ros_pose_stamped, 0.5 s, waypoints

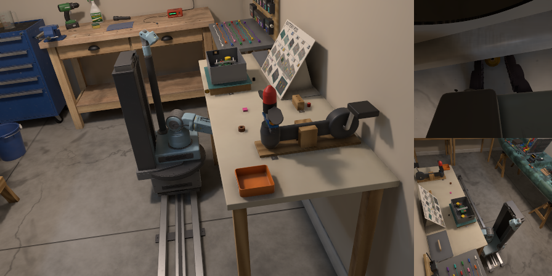R 766 -111 23, 50 1 -87, 1 -100 0, 33. Base. Camera 226 -1924 1539, 1 85 -52, 99 -7 -11
pose: {position: {x: 0.7659, y: -0.1113, z: 0.0231}, orientation: {x: -0.966, y: -0.005, z: -0.257, w: 0.002}}
gripper: {position: 0.0330}
base: {forward: 0.0000, left: 0.0000, turn_left: 0.000}

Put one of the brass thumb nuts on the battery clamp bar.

pose: {position: {x: 0.7679, y: -0.1115, z: 0.0151}, orientation: {x: -0.966, y: -0.005, z: -0.258, w: 0.002}}
gripper: {position: 0.0000}
base: {forward: 0.0000, left: -0.0004, turn_left: 0.000}
